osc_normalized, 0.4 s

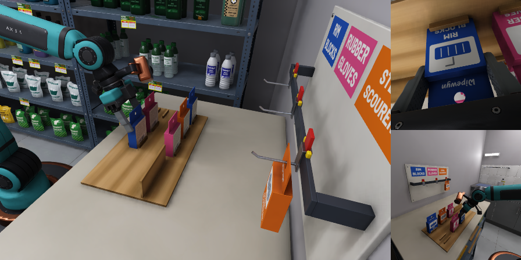R 559 -132 86, 43 -18 -88, 38 92 0, 71. Camera 643 -777 481, 14 82 -55, 99 -12 6

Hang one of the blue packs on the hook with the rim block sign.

[0.006, -0.001, 0.150, 0.000, 0.000, 0.000, -0.22]
